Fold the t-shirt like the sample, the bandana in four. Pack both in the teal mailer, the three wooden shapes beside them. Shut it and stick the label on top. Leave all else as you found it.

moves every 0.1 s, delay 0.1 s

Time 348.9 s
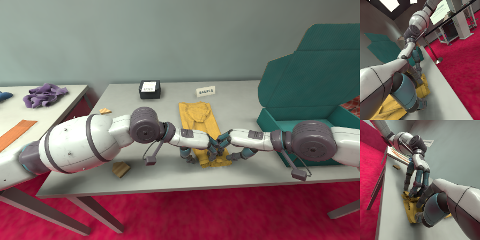C542 R543614326471594517418466547014t521541653i530575655m506575654e670539243 L520614321531595504406531489045t521475653i530409655m505409655e372584283 E495542

R500502500
R500503500
R500503500
R500503500
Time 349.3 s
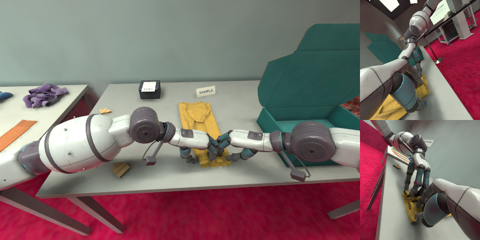C542 R543615326471594517418466547014t521541653i530575655m506575654e670539244 L520614321531595504406531489045t521475653i530409655m505409655e372584283 E495542

R500502500
R500502500
R500502500
R500502500
R500502500t500499500
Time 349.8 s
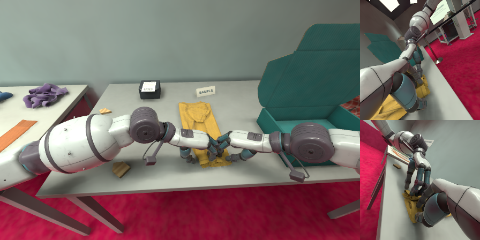C542 R543615326471594517418466547013t521542653i530575655m506576654e670539244 L520614321531595504406531489045t521475653i530409655m505409655e372584283 E495542

hold
R500502500
Rt500498500
hold
Rt500497501
R500502500
hold
Rt501497501
L501501500t501497500i500502500m500501500
L503503500t501494499i500504499m500502499
Rt501496501 L504503500t500496500i500504500m500504500
L504502501t500496499i500503499m500502499
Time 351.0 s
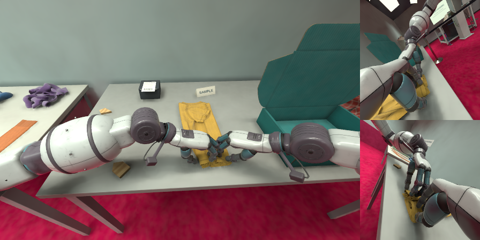C542 R543615326471594517418466547013t521542653i530574655m506576654e670539244 L521614321531595504406531489038t522471653i530412654m505412654e372584284 E495542

Ri500501500 L504502501t501490498i500507499m500503499
L504502500t500499500i500502500m500501500
Ri500503500 L504501500t500499501i500502501m500503501
Rt500495501 L504500500t499501501i500502501m500503501
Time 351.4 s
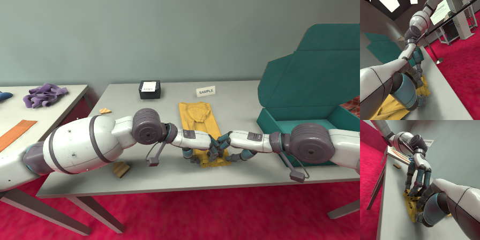C542 R543615326471594517418466547011t522542653i529573654m506576654e670540244 L522614321532595504406532488030t522467653i530416654m505417654e373585284 E495542

Rt500494501i501505500 L503500500t500498501i500504500m500504501
Ri501505501 L502500500t500496500i500505500
R499503500i501505501 L502499499t500496500i500505500m500504500
Rt500493501i501505501 Lt500495500i500504500
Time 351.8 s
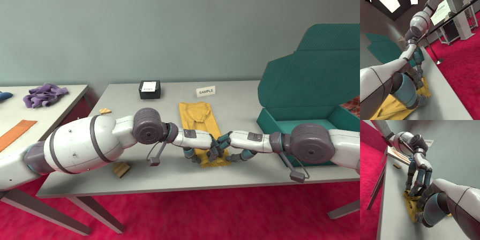C542 R543616326471594517418466547013t521542653i530574654m506576654e670540244 L523614321532595504406532488022t522464653i530421655m505423654e374585285 E495542

R500502500t501493502 L501500500i500505500m501503500
Rt501493502i500504501 L500500500t500496500
L499501500t500496500i500505500m500504501
R500503500 L498501499t500495500
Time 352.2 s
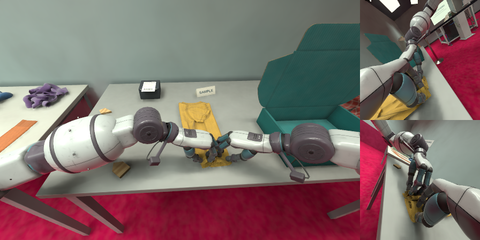C542 R543615326471594517418466547014t521541653i530577655m506576654e670540244 L523613321532595504406532488014t522460653i530426655m506426654e374585285 E495542

R500503500t501493502 L497502500t500495500i500506500m500505500e497496500
Ri500498500 L497501500t499495500i500506500m500506500
Ri500497500 L497501500t499495500i500506500m500506500
R500503500 Lt500495500i500506500m500505500
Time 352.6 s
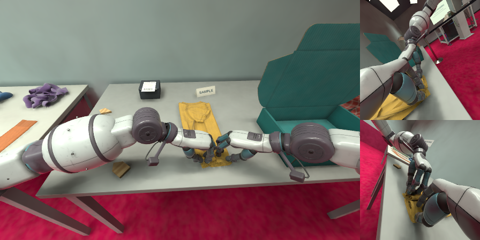C542 R543615326471594517418466547015t521541654i530577655m506576654e670539244 L521614321531595504406531489001t521454653i530433655m506433655e373584284 E495542

R500502500 Lt500495499i500506499m500506499
Lt500494499i500506498m500506499
R501503500 Lt500495498m500502499
Rt500494501 Lt501484495i499512496m501505497
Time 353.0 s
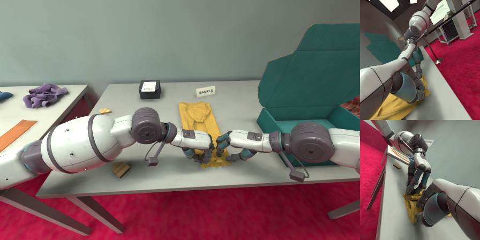C542 R543615326471594517418466547015t522540654i530576655m506576654e670539244 L521614321531595504406531489000t521453654i530435655m505437655e372584284 E495542

Lt503474490i498519493m501508495
R501502500t500494500 Lt504469488i498522491m501510495
Lt504469487
Lt505468487
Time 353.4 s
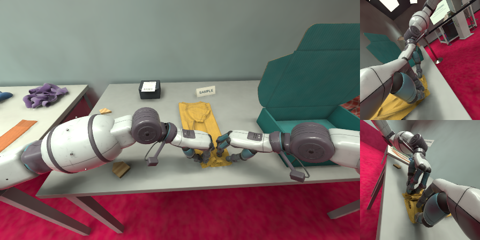C542 R543615326471594517418466547016t522539653i530576655m506576654e670539244 L521614321531595504406531489000t521452654i531437655m505438654e372584284 E495542

R500503500
hold
Rt500496501
R500502500t500498500i500497499
Rt500503499i499495498m500498499
Rt500507498i499494498m500497499
R500502500t501508498i500495498
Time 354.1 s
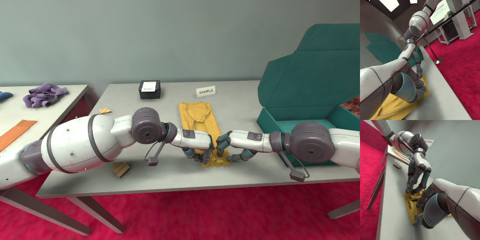C542 R543615326471594517418466547013t522540652i530572654m506575654e670540244 L521614321531595504406531489000t520450653i533439655m505437654e372584284 E495542

R500502500t501508498i500495499m500498499
Rt500504499i500497499
R500501500t500501500i500499500
R500502500t500499501i500501501
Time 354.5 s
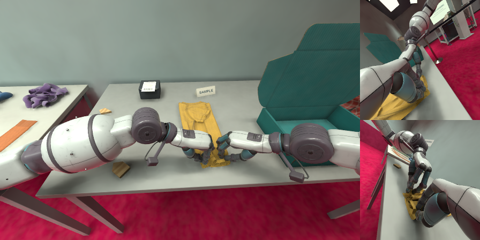C542 R543616326471594517418466547001t522548650i530567652m506572653e670540244 L521614321531595504406531489000t520450653i533440654m505437654e372584284 E495542

Rt500497501i500502501m500500501
Rt500496501i500502501
R500502500t499495502
Ri500502501
Rt499495502
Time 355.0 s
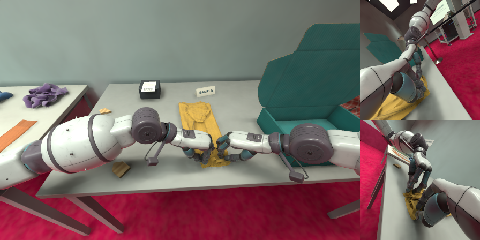C542 R543616326471594517418466547003t522547651i530569654m506572654e670540244 L521614321531595504406531489000t519450653i533440654m505437655e372584284 E495542

hold
hold
Lt505472488
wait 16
L498497500
L496494500
L493492500
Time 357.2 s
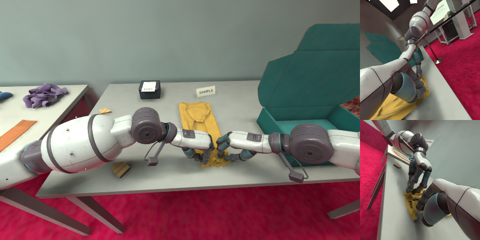C542 R543616326471594517418466547004t522547651i530570654m506572654e670540244 L521613321531595504406531489000t519450653i532440654m505436655e372583284 E495542

L490491499
L487494499
L485497499
L485500500
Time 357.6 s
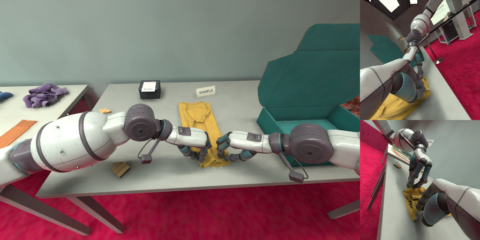C542 R543616326471594517418466547004t522547651i530570654m506572654e670540244 L516610320531595504406531489000t519450653i532440654m505436655e368581281 E495542

L485500500
L484500500
L484500500
L484501500
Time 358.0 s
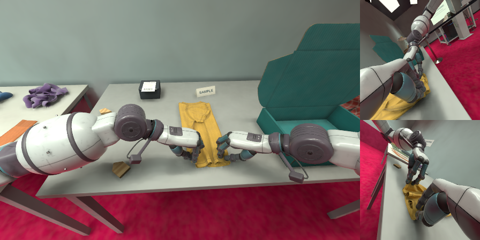C542 R543616326471594517418466547004t522547651i530570654m506572654e670540244 L510610320531595504406531489000t519450653i532440654m505436655e363580276 E495542

L485501499e487493489
L485501499
L485501500
R501502501 L484503500
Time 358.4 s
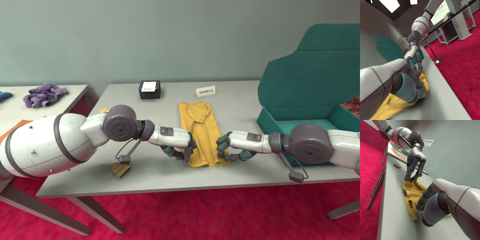C542 R543616326471594517418466547004t522547651i530570654m506572654e670540244 L503610320531595504406531489000t519450653i532440654m505436655e358577272 E495542

L484503500
L485503500
Rt499494501 L485503500
L485504500
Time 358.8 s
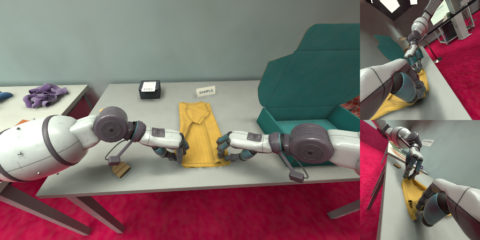C542 R543616326471594517418466547004t522547652i530570654m506572654e670540244 L497611320531595504406531489000t519450653i532440654m505436655e354576266 E495542

L485505500
Rt499495502 L489505500
L492503501
L496501500
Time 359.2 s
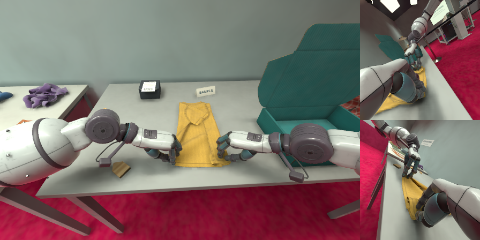C542 R543616326471594517418466547005t522546652i530570654m506572654e670540244 L492613319531595504406531489000t519450653i532440654m505436655e351576262 E495542

R501503500
hold
hold
R500502500
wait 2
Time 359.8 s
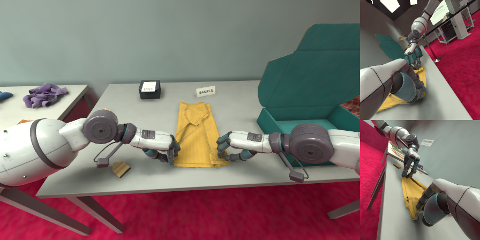C542 R543616326471594517418466547005t522546652i530570654m506572654e670540244 L491613319531595504406531489000t519450653i532440654m505436655e351576262 E495542

L496501501
L492502502
L490503503
L491503502
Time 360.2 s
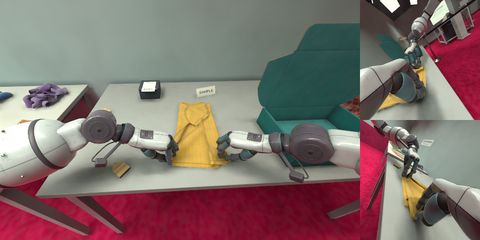C542 R543616326471594517418466547005t522546652i530570654m506572654e670540244 L488614320531595504406531489000t519450653i532440654m505436655e350576260 E495542

L493502502
L495502501
L497501501
hold
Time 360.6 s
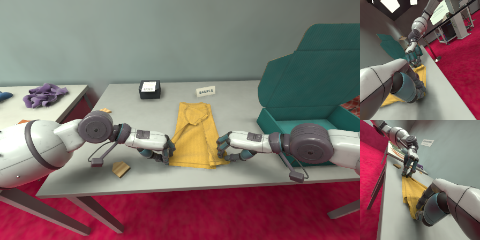C542 R543616326471594517418466547005t522546652i530570654m506572654e670540244 L486614320531595504406531489000t519450653i532440654m505436655e349575259 E495542

hold
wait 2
L501494500499500504500e502491509
L503488500499500509500
L506483501499500511500
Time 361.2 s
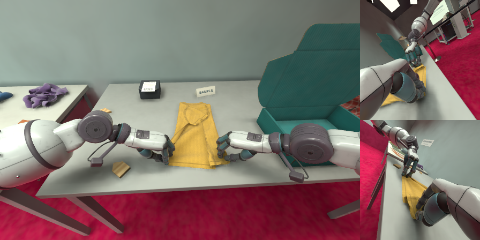C542 R543616326471594517418466547005t522546652i530570654m506572654e670540244 L486613320528596503405528488000t519449653i532440654m505436655e350573262 E495542

R501502500 L509483500498500512500
R501496500499502499500i500501500m500501500 L510483500498500512500
R502489500498504497500i500503500m500502500 L512485500499501512500
R502485500498505497500t500494501i500506501m500505501 L514487500499501512500
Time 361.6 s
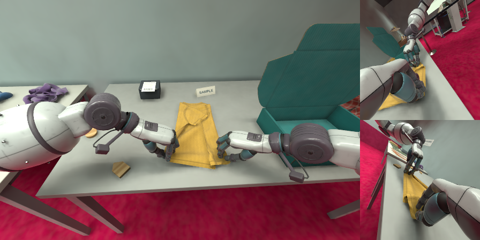C542 R543615326472594517419467548007t521544653i530571654m506572654e670540244 L488607320513599501402513488000t519449653i532440654m505436655e354569271 E495542

R502484499498505497500t500499500i500504500m500502500 L515487500499501512500
R504486500498505497500t500496500i500505500m500504500 L517489500499500512500
R505487500498505496500t500499500i500501500m500501500 L518490500499500511500e528482534
R505488500498505496500t500496500i500504500m500504500 L520493500499501511500
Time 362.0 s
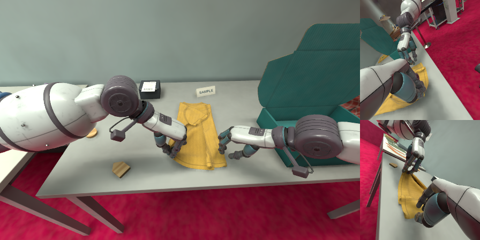C542 R545609326478596515421473555017t521539653i530577654m506577654e671539242 L495602320495600500401495489000t519449653i532440654m505436655e366561288 E495542

R505488500498506497500t500499500i500501500m500501500 L520493500499501512500
R506488500498506497500t500497500i500503500m500503500 L521496500498501512500
R506489499498505497500t500499500m500501500 L521497500499501511500
R506489499497505497500t500497500i500503500m500503500 L521500500499500511500
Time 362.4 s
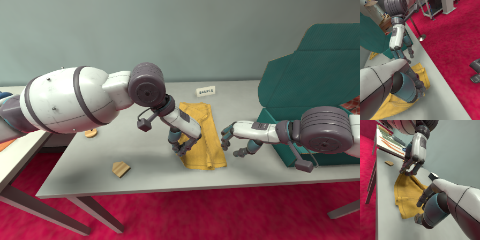C542 R547605326483598514424478561021t521537653i530579654m506579654e671538241 L501599320480598498402480491000t518449653i532440654m505435655e377556298 E495542

R507490500497505497500t500499500i500501500m500501500 L521502500499500511500
R507489500497505497500t500497500i500503500m500503500 L521504500499501512500
R508490500497505497500i500501500m500501500 L521505500499501512500m502512494
R508490500498505497500t501497500i500503500m500503500 L520507500500501511500e538487520
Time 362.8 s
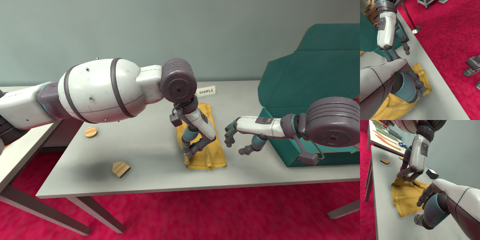C542 R550599325488599510429485568027t521534653i530582655m506582654e671537239 L510600320462593496408462493000t518449652i532441654m505435656e397551311 E495542

R508490500498505497500t501499500i500501500m500501500 L518509500500501511500
R508490500497504497500t501498500i500502500m500503500 L516510500500501511500
R509490500497505497500m500501500 L515511500499501511500
R509491501497505497500t500497500i500503500m500502500 L514513500499501511500
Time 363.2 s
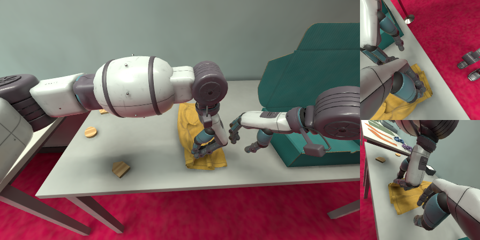C542 R554595325493600507433490573031t522532653i530584655m506584654e671537239 L516604320448585496415448494000t518448652i532441654m506434656e412547318 E495542

R509490501497505497500t500498500i500501500 L513515500500501511500
R509491501497505497500t500497500i500502500m500502500 L510515500500500510500
R510491500497505497500t500499500 L508516500500500508500
R510491500496505498500t500498500i500503500m500503500 L505515500500501505500
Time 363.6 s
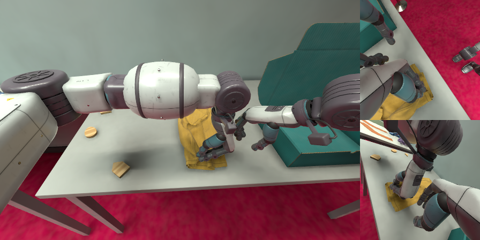C542 R558592325498600503438496579036t521530653i530586655m506586654e671536238 L520609320435576495424435495000t518448652i532441654m506434656e424547321 E495542

R510491500497505498500i500502500m500502500 L503513499
R506494500498503498500 L501508499
Rt500499500
hold
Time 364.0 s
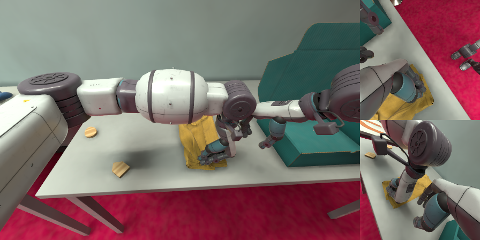C542 R562589325500600500443500582039t521528653i530588655m506588654e671535238 L522614320433574496426433496000t518448652i532441654m506434656e426549321 E495542

hold
hold
hold
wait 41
L496498499
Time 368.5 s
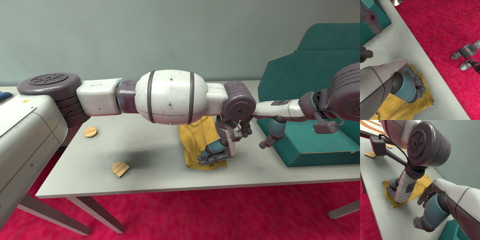C542 R561589325500600500443501582040t521528653i530588655m506588654e671535238 L522614320433574496426433496000t518448652i532442653m506434656e426549321 E495542

L492497497
L490498496
L491500496e491497498
L493501497
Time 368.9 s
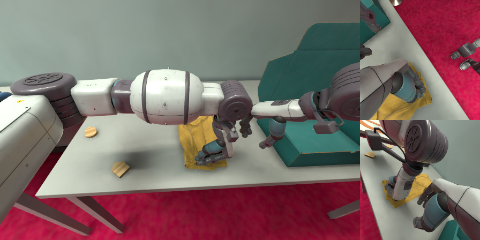C542 R561589325500600500443501582040t521528653i530588655m506588654e672535238 L519613319433574496426433496000t517448652i532442653m506434656e423549321 E495542

L495501498t507474489
L497501499t506481493i497508496m500508495
L498499500t505492498i498500499m500504497
L498498500t504504501i499487503m500497499
